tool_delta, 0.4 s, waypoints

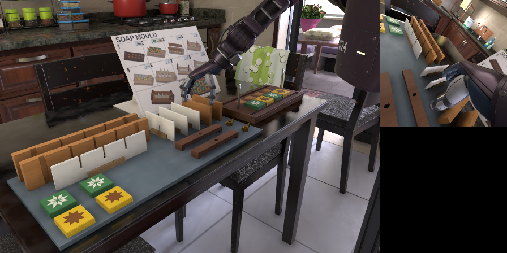R 21 284 799, -9 99 -8, -99 -8 15, 62, tips 13 2 105, 18 77 105, 3 77 105, -10 77 102, -22 75 92. Base. Camera 1166, 0 42 91, 100 1 0

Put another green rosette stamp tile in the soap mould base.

R634563530505502452501t500500500i500500500m500499500r500500500l499503499 B500500500
